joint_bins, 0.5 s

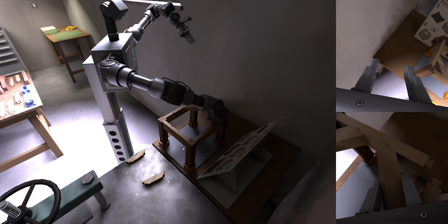R joints 86 31 -122 55 -26 48 -128, 661 -243 1060, 5 66 -75, 100 -7 0, 32. L joints 130 52 -104 121 -63 -1 -42, 555 258 1407, 62 -29 -73, -42 -91 0, 45. Torso joints 938. Base. Camera 395 -1083 1801, -3 78 -63, 100 1 -4

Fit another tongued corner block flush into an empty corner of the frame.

135 135 133 140 128 127 128 103 130 131 129 132 127 128 129 105 128 128 128 128
